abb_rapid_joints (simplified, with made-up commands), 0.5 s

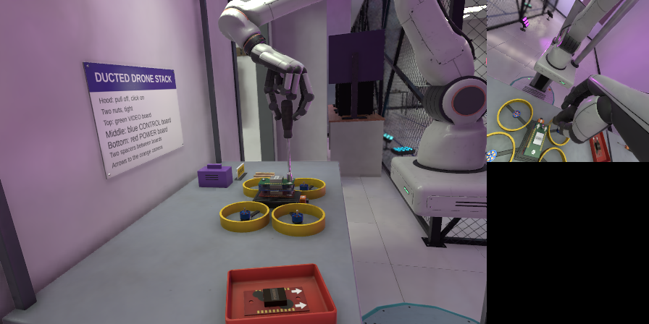R joints -6 20 85 -45 142 140, 492 70 1141, 1 2 -100, -99 16 -1, 32, tips 21 39 176, 33 90 178, 8 93 178, -14 61 79, -31 60 72. Torso joints 562. Base. Camera 383 887 1215, 28 -93 -25, -96 -27 -8
MoveAbsJ [-6.5,20.2,84.6,-44.7,142.2,140.2], v10, fine, tool0;
g_MoveTo 31.7;
Set_thumb [20.8,38.8,176.1];
Set_index [33.5,90.4,177.8];
Set_middle [8.4,93.2,177.7];
Set_ring [-14.3,60.5,79.4];
Set_little [-31.2,59.6,72.5];
Set_torso [561.9];
Set_base [0.0,0.0,0.0];

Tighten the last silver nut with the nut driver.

MoveAbsJ [-19.8,14.9,91.8,-66.2,133.7,101.7], v200, fine, tool0;
g_MoveTo 46.0;
Set_thumb [20.8,32.1,176.1];
Set_index [33.6,99.9,177.8];
Set_middle [8.4,100.7,177.7];
Set_ring [-14.2,57.1,90.7];
Set_little [-30.1,55.4,82.9];
Set_base [0.1,-0.2,0.0];
